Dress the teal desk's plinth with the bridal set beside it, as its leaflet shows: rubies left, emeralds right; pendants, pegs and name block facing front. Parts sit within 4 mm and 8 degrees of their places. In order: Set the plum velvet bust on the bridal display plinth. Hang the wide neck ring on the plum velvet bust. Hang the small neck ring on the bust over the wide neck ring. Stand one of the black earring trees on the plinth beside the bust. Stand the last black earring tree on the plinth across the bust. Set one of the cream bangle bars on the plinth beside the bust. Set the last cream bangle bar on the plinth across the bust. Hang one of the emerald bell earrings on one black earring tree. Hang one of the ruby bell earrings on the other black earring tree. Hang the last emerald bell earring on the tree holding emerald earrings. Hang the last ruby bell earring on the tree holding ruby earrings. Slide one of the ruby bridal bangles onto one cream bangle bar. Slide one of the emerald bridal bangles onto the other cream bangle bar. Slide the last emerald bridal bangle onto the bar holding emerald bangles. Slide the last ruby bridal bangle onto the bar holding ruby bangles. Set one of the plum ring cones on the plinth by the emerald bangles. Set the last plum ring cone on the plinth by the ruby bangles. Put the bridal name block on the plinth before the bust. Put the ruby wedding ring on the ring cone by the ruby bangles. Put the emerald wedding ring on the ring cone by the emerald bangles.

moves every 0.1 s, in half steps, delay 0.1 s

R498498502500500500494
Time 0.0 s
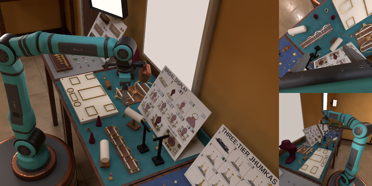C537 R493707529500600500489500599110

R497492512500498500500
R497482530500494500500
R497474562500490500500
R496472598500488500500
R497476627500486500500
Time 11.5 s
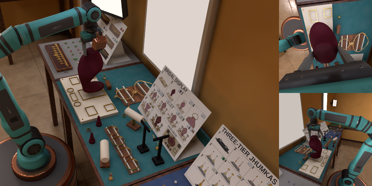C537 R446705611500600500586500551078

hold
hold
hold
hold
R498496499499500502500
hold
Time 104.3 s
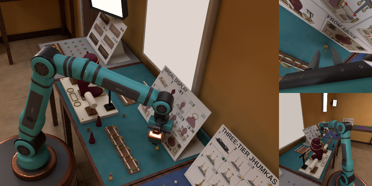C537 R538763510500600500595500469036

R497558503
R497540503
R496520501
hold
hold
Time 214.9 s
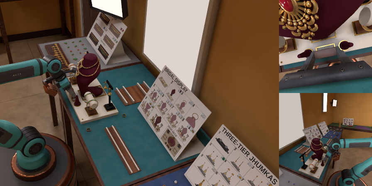C537 R419763597537591518544500410064

hold
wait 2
R501500503
R502500505
hold
R501500503
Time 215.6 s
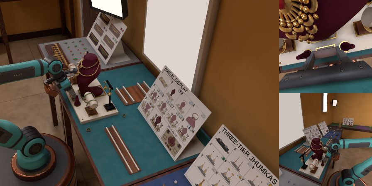C537 R420763598537591518544500410064

hold
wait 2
R503502504
R505508504
R505514503
R504518502
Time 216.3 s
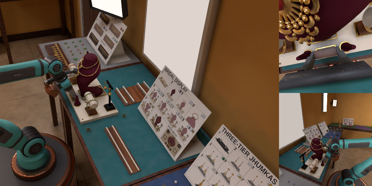C537 R420764598537591518544500410064

R502514501
hold
hold
hold
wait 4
R500502500500500500511
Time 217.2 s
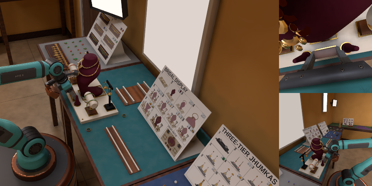C537 R421766598537591518544500410064

hold
hold
R499498502
hold
hold
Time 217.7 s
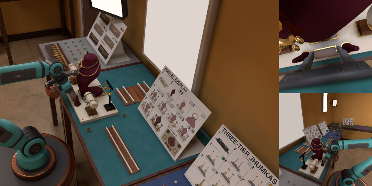C537 R421766598537591518544500410075

hold
R496484500
R493468496
R482448487500508500500
R476438471499518502500
R477438436498534504500
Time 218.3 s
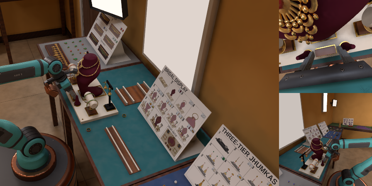C537 R419760597537591517542500409075

R488448403498546505500
R502466394497550507500
R512480401498546506500
R519488410499542506462
R524490415497540506500
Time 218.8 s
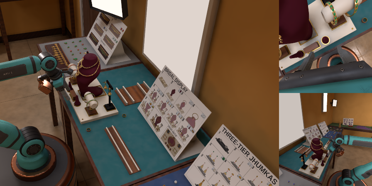C537 R418752577537593505511501401075

R529494416498540506500
R532496419498540506500
R537500417498540504500
R544502415498542504500
R551506411499544506500
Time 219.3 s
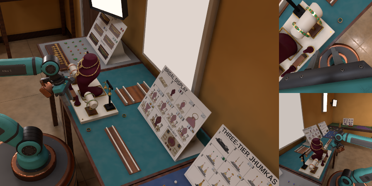C537 R424750559532594495482501402037

R562512409501548506500
R576520403502552506500
R589534412500546506500
R593546430500534504500
R581554457499518503500
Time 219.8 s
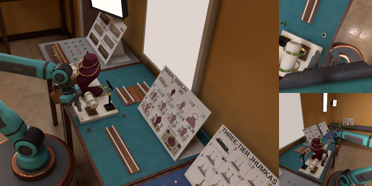C537 R439754540524596486449501414037

R558550480
R534536494
R516518502
hold
R500500500
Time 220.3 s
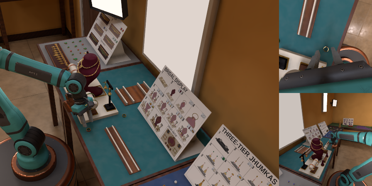C537 R449763536523596485444500417037

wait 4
R499498498
hold
hold
hold
R500512500
R502526499
R502542499
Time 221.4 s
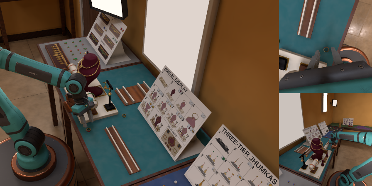C537 R450764536523596485445500417037

R500546500
R500542500
R500530500
R499516498
hold
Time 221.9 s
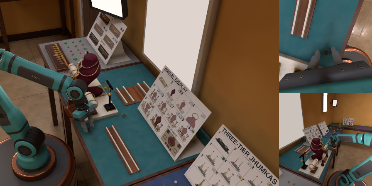C537 R450773536523596485445500417037

hold
R498498501
R498498501500500500462
hold
hold
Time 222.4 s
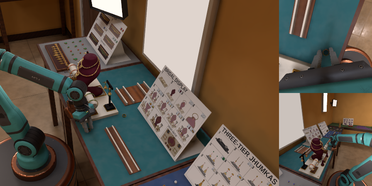C537 R450773536523596485445500417021

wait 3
R499486498
R497470502
R487448509
R471434522
R448428544
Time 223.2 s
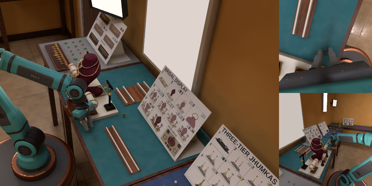C537 R449768537523596485445500417021

R430430568
R426442583
R429454588
R438466587
R445472583
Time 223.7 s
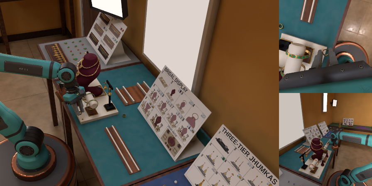C537 R435754552523596484444500417021

R451476581
R454480582
R456482582
R459484583
R462486583
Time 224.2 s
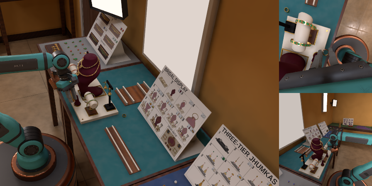C537 R424749570524596484444500417021

R464488587
R465488588
R467490594
R468492603
R469496612
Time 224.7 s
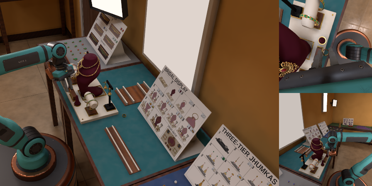C537 R416746589524596484444500417021

R476504615
R484514612
R493526587
R500530558
R502522528
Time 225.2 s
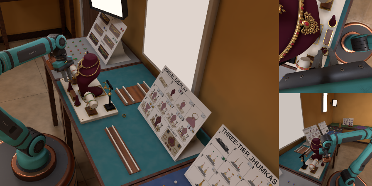C537 R412749611523596484444500417021

hold
hold
hold
R498514501
R498526501
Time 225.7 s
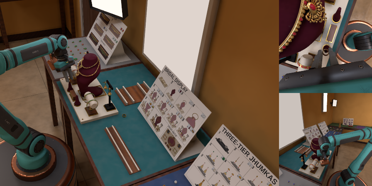C537 R413751613523596485445500417021

R498534501
R498532501
R498528501
R498524501
hold
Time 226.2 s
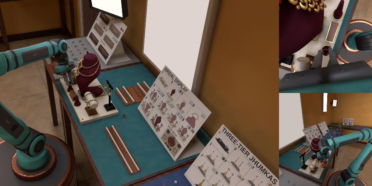C537 R413758613523596485444500417021

hold
hold
R497500499500500500510
R497500499500500500508
hold
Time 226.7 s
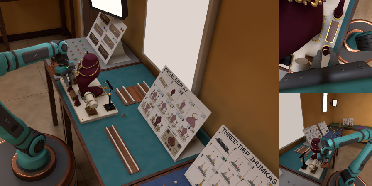C537 R413759613523596485445500417029

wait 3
R498482501
R494460502500502500500
R489428498500510500500
R484404487500520500500
R488382469500542500500
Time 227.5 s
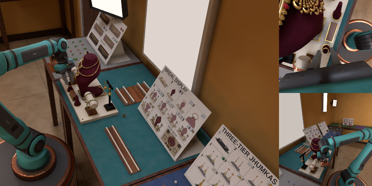C537 R412751613522596484442500419029

R497370452500560500500
R514370442500574500500
R530378440499578499508
R549394439497580500500
R563406442497580501500
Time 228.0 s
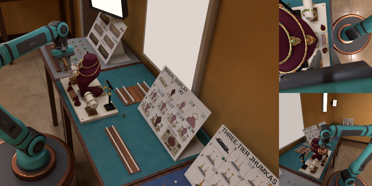C537 R414724602513596477411501454037

R575420444497582501500
R581430447498580499500
R588444448496580499500
R592454450496580498500
R599466450496580498500
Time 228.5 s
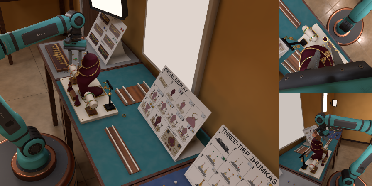C537 R431708590496596474401499514037

R601474453498580498500
R603486455497580499500
R605498455497580499500
R605514457497580499500
R603526459499580498500
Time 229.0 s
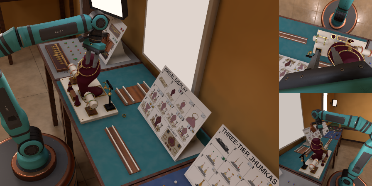C537 R453704580481596480427500568037

R604540463499580499500
R601556465500580500500
R596574467500580500500
R591590468498578499500
R582608473498578499500
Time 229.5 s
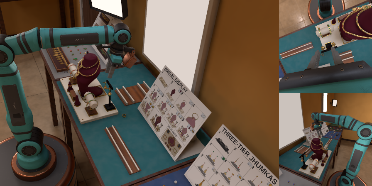C537 R476716573472596495480499598037

R574622476498576498500
R560634482500572498500
R549640485500566498500
R534640489500560498500
R525630492499552498500
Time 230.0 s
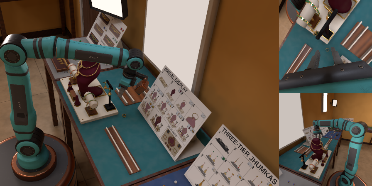C537 R490744568473596510534500594037

R513602495499538498500
R505574497499524498500
R502540499499512498500
hold
hold
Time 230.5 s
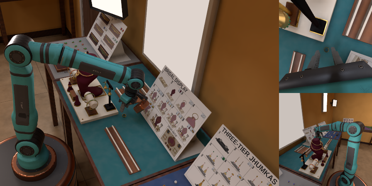C537 R493763567477596515555500583037

hold
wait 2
R500512500
R502528499
R502542499
R499546498
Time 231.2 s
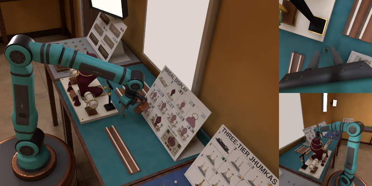C537 R494766567477596515555500583037

R497540499
R497530499
R498516501
hold
hold
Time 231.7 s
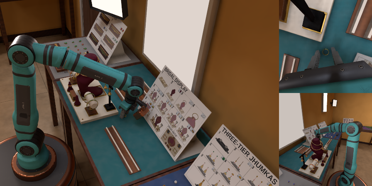C537 R494773567477596515555500583037

hold
R497498499500500500462
hold
hold
hold
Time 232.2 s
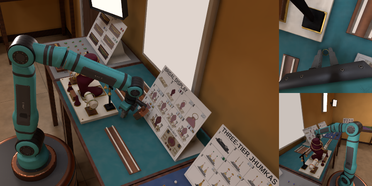C537 R493773567477596515555500583021

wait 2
R500484500
R499468498502502499500
R491444489502508499500
R478428478500516500500
R457414462500524500500
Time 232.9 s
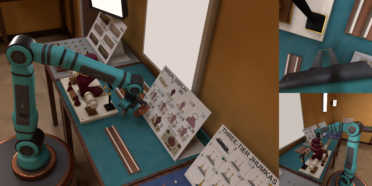C537 R492766566478596517559500581021

R434406454500532500500
R411406455500536500500
R397410468498536501500
R388418487499536501500
R383424502499536501500
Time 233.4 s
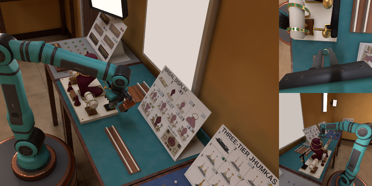C537 R474746558483596522578500563021

R376434520499536502500
R374444535500534500500
R375464551500534500500
R377482564502532501500
R384510572501532503500
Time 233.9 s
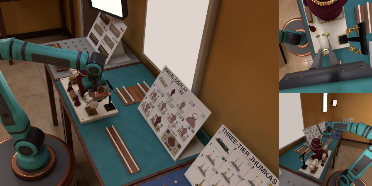C537 R447736566490596525592500540021

R395534577501528503500
R414558575502526501500
R433570564502522501500
R455566548502516501500
R473552533500510500500
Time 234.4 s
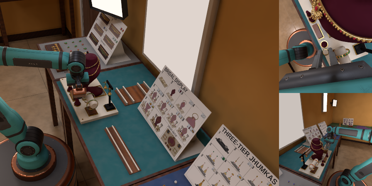C537 R429747580494596527598501521021

R490530518
R496514507
hold
hold
hold
R498512500
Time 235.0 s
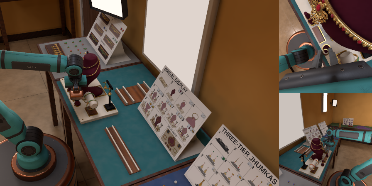C537 R428751583494596527598500520021

R498526500
R498534498
R500532498
R500526498
R500522500
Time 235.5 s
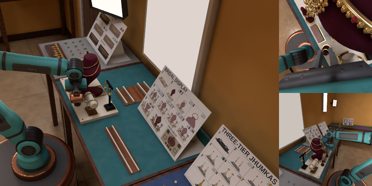C537 R428757582494596527598500520021

R498514500
hold
hold
R500500500500500500510
R500500500500500500508
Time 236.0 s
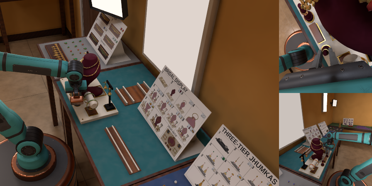C537 R427759582494596527598500520031

hold
hold
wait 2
R500484498
R499466496
R497440493
